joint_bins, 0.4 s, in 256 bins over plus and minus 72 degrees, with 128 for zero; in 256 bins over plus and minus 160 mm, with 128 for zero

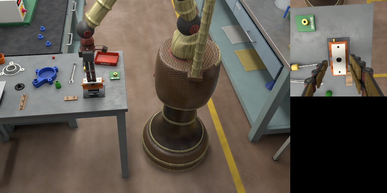R joints -29 20 14 103 -1 42 18, 517 273 985, 2 0 -100, -21 98 0, 56. Torso joints 237. Base. Camera 140 1290 1974, 6 -67 -74, -99 -11 2

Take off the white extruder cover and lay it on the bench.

129 130 129 128 130 125 125 108 128 128 128 128
